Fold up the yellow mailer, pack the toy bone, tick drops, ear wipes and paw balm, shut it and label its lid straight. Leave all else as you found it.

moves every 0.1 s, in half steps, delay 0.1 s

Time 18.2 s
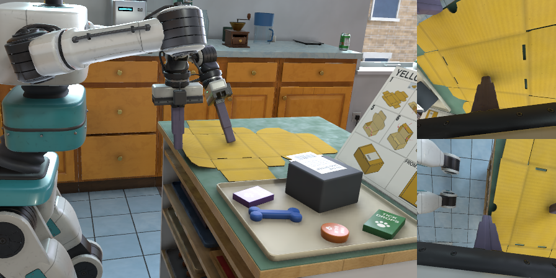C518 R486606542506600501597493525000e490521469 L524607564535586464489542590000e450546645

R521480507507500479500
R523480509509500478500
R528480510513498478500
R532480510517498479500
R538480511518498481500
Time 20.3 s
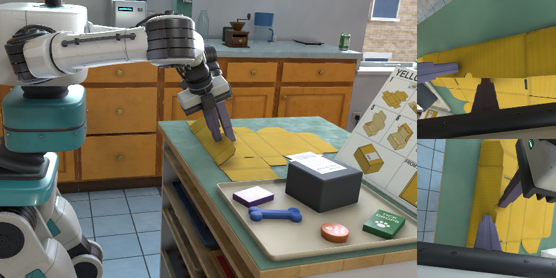C518 R513601550530588536588460525000e486524453 L524607565536586464489542590000e450546645

R519560503497502507500
R516558502497502507500
R514556502
hold
hold
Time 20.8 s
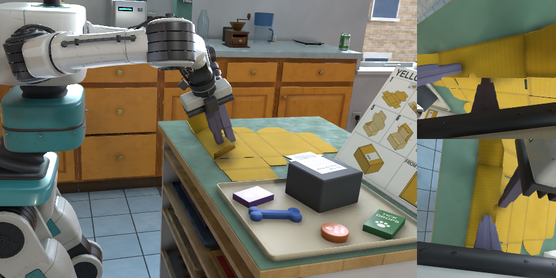C518 R514602550528589535589462525000e487526454 L524607565537586464490542590000e450546645

hold
hold
hold
R504514499498500502500
R497488496498500498500
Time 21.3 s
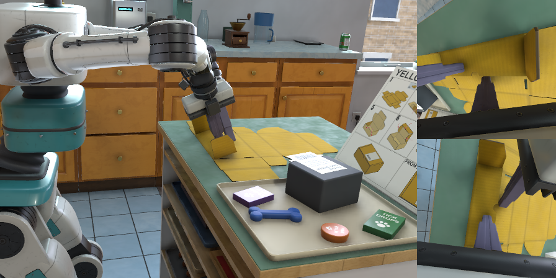C518 R515604550528589535589462525000e487526455 L524607565536586464490542590000e450546645

R483468494497502496500
R470454488496502499500
R457450482492502501500
R454448472488502504500
R468448462485498506500
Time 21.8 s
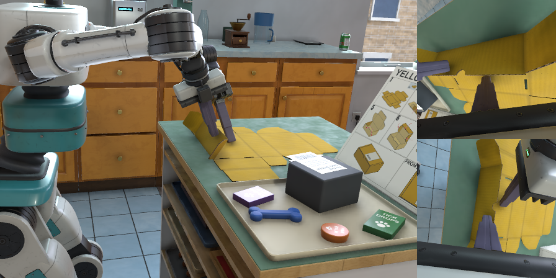C518 R508595548529591530589462525000e485520453 L524607565535586464489542590000e450546645

R489450453479488507500e484464488 L490530501503500506500
R525468450476468503500e488480484
R556486452477450497500e492498483
R570500452477442497500
R572504453477440495500
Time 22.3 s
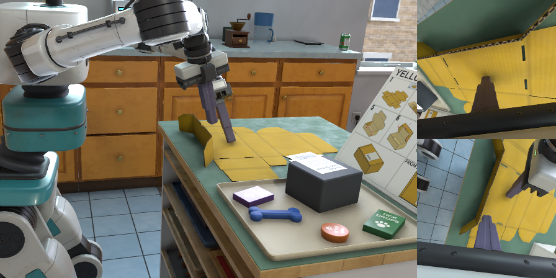C518 R510585536523595519581470550000e482514449 L524607565536586464489542590000e450546645

R575512459477440495500
R578518465479440495500
R581530470479440497500
R583538476479440497500
R584544478481438497500
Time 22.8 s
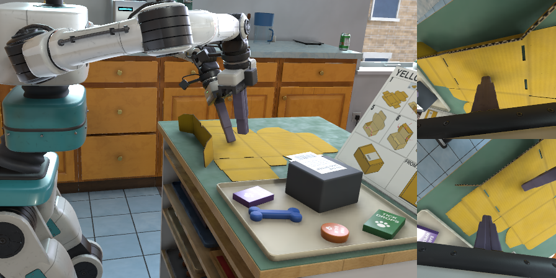C518 R530588525517598511540483590000e484520451 L524607565536586464489542590000e450546645

R582544480483440496500
R573546486486446498500
R560550495488452498500
R549552501490458497500
R537550505494466499500
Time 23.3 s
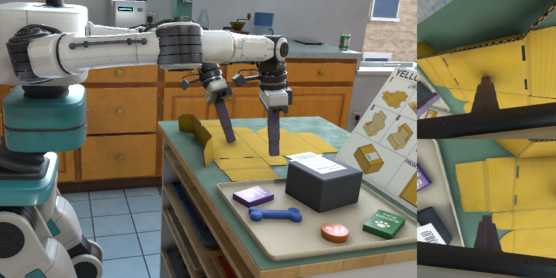C518 R550600520513599505489497599000e490528462 L524607565536586464489542590000e450546645

R521532505496480499500
hold
hold
hold
hold
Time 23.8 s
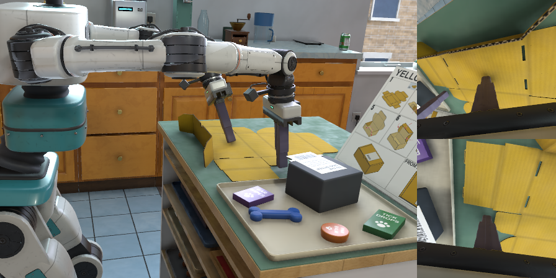C518 R554607521513599503473500596000e491532467 L524607565536586464489542590000e450546645

hold
R502504500
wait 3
R501510506
R500516512
R498514516
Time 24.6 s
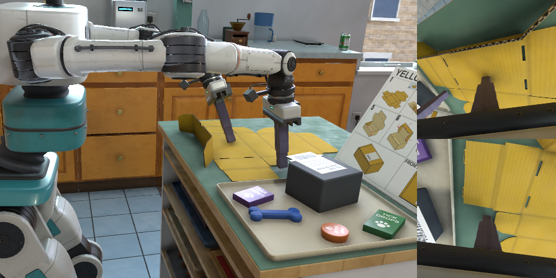C518 R554607521514599504473500596000e491532467 L524607565536586464489542590000e450546645

R496506515
R496506515
R497506510
R499502508
R499496506504500501500
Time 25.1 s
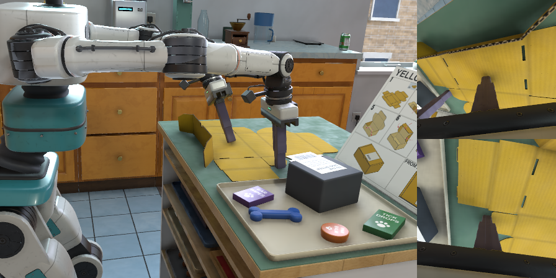C518 R554608524514599503473501596000e492533469 L524607565536586464489542590000e450546645

R499490508510498503500
R499484510517498506500
R498480512523496507500
R496478517529496508500
R495476525536494511500
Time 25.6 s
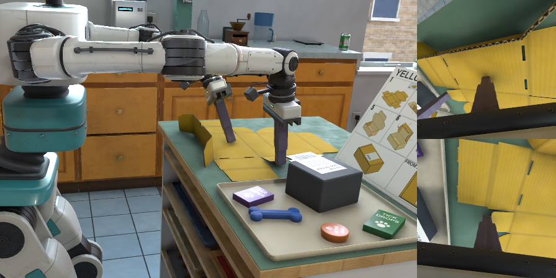C518 R554605524511599513472490596000e491533465 L524607565536586464489542590000e450546645

R491474536538494511500e497512476
R486478555535494503500
R480488572530494496500
R477502578518496495500
R483498567
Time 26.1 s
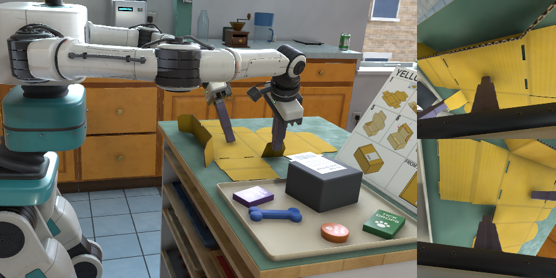C518 R551599534506590542468461587000e489536458 L524607565536586464489542590000e450546645

R484512561500500498500
R488526554496500499500
R492536540492502497500
R495536525490504497500
R498524512492502499500
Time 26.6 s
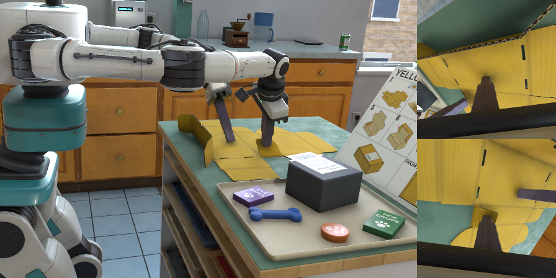C518 R547603549509591541467463587000e491537465 L524607565535586464489542590000e450546645

hold
R502504502500500500500
hold
R502502500
R500500500
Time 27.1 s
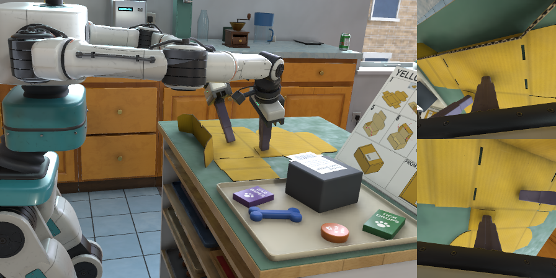C518 R546606551510592538468467589000e492537468 L524607565535586464489542590000e450546645

R483484496502498498500 L494528501
R465468495505496493500 L494522499
R450470503509496495500e486476447 L498504498
R444484516512496500500 L498480500503500506500
R455498527510498503500 L484452514505498505500
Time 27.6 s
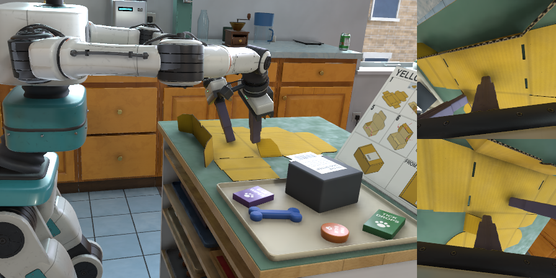C518 R537600551512590543465464586000e490534460 L523607565533588465488541591000e450545644

R474504530 L466432533507494503500
R486508532502498502500 L452432545508494503500
R492512529 L444440546509494505500
R495514521 L435452540509494507500
R496514513502500500500 L423466529511496506500e466466531
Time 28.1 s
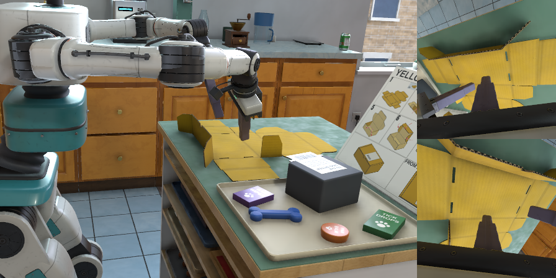C518 R532602559511588546464460584000e490535461 L512590574532591473483534592000e445536651

R499516506 L412482523513498504500e467470527
R500516502 L404494518513498504500e467476525
R500516500 L403500516511496505500
R500516498 L411508515511496506500
R499520496 L435528509511498505500
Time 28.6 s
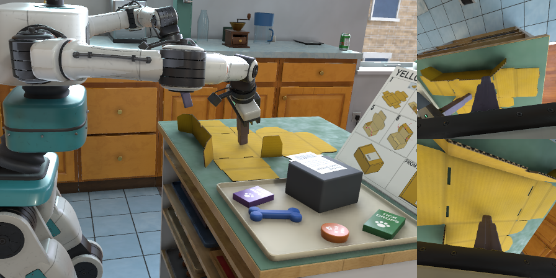C518 R531606560511588547464459584000e490537462 L488587580530594483478524595000e436529658

R499524494 L464552503509498505500
R497532490 L490574499507498505500
R494540487 L506580497505500503500
R494540487 L508554497
hold
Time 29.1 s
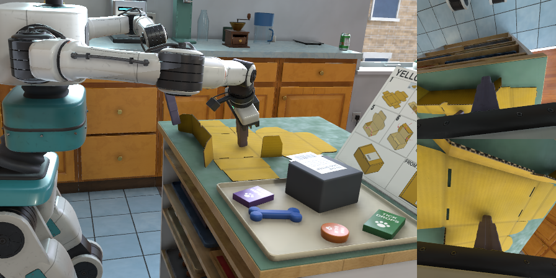C518 R531607560512586550463457583000e490539460 L482602580528596490477517596000e437534658

hold
hold
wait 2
L506502499
hold
hold
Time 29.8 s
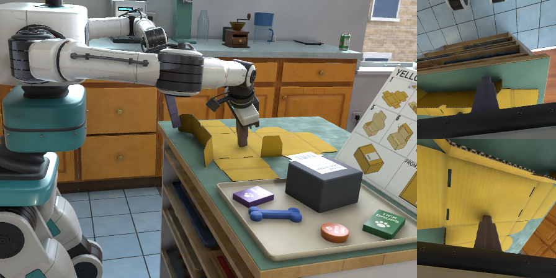C518 R531607560512586550463457583000e490539460 L482603580528595490477517596000e438535658

hold
L515512520
L528522540500500502500
L541518549499500504500
L549506546495500507500
L555502532486500514500
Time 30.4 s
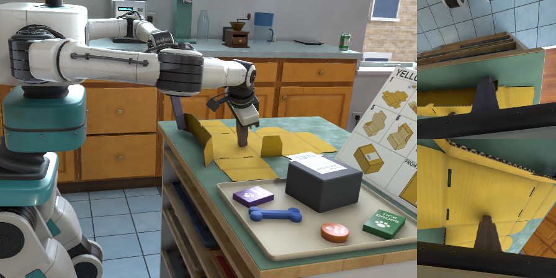C518 R531607560512586550463457583000e490539460 L487606587527596489477517596000e434537660

L561502518480502519500
L562502497481502521500e535504475
L559500475485500520500
L550502456490500512500
L536502444492500503500
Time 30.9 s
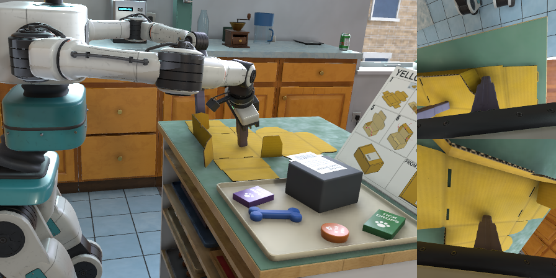C518 R531607560513586550463457583000e490538460 L502606589510596475474527593000e440539656

L518502441
L500502443498498498500
L485502452498500498500
L485500464
L516496500504500497500
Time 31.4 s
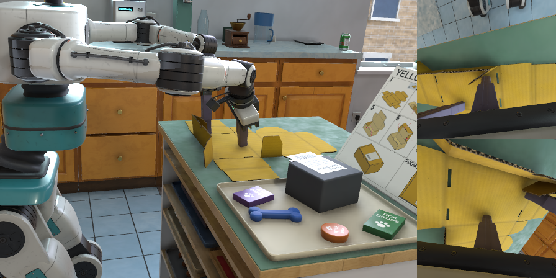C518 R531607560512586550463457583000e490538460 L505606575508595471474530592000e447540648

L550492539509500495500
L564492564514498496500
L563494576518498495500
L557496587522498497500
L552498594524498499500
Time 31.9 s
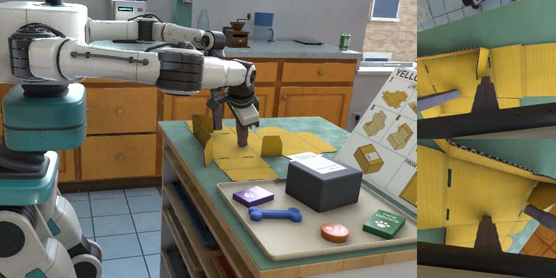C518 R531607560512586550463457583000e490538460 L515604585512597480474523594000e449538646

L545502590524498499500
L540508583522498499500
L534516570518498499500
L528522555516498500500
L517518532
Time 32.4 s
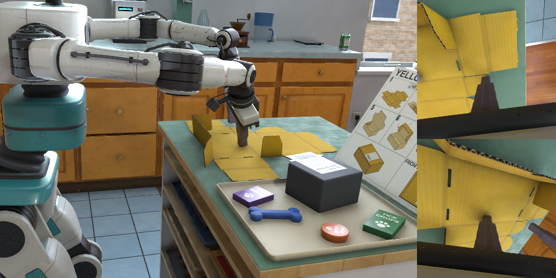C518 R531607560512586550463457583000e490538460 L527605608513599500473504596000e452535643

hold
hold
hold
hold
hold
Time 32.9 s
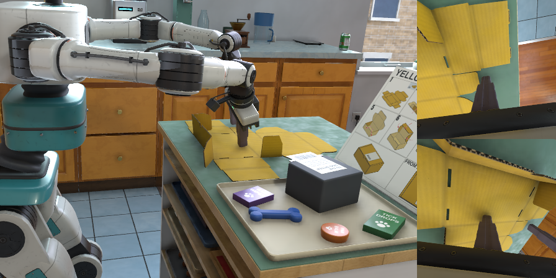C518 R531607560512586550463457583000e490538460 L528607612514599504472500596000e452536642

L502504500
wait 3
L503510493
L505516489
L508514485
L508506485
L508506485
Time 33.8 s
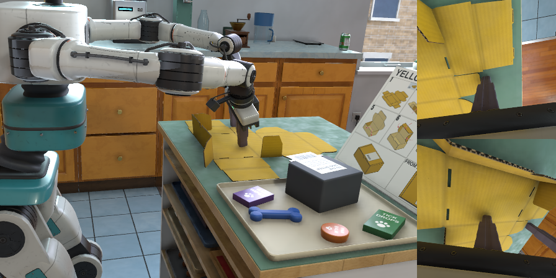C518 R531607560513586550463457583000e490538460 L528609610513599504472500596000e453537641

hold
L507502491
L507496491
L506490489492502497500
L506482487483504494500
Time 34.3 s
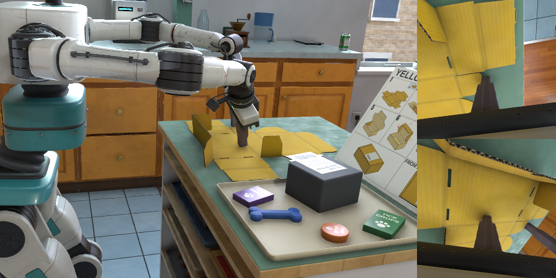C518 R531607560513586550463457583000e490538460 L529608609513599505472499596000e454536640

L508480485475504492500
L509478480468504490500e475504534
L512474472464506489500e473510534
L515472462462506487500e476516530
L518480443467506484500
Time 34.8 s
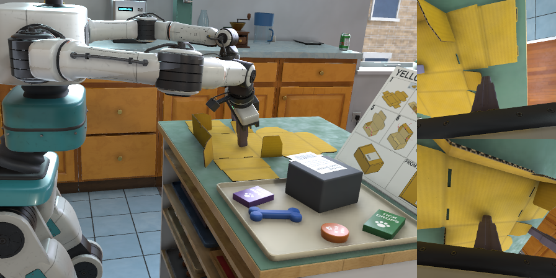C518 R531607560513586550463457583000e490539460 L530602608519597482475522594000e448538648

L522490428477506481500
L523502420488504488500
L524498430495502493500
L519512439502500498500
L517526447506498501500
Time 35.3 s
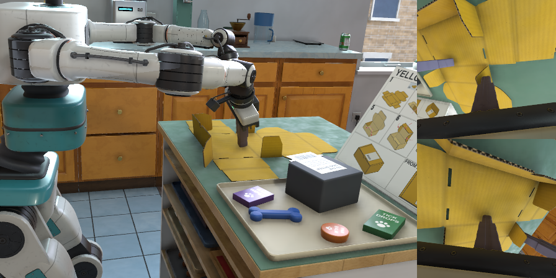C518 R531607560512586550463457583000e490539460 L534599591530589465483541590000e448541648

L515536462508498503500
L510536474511498505500
L506524489
hold
hold
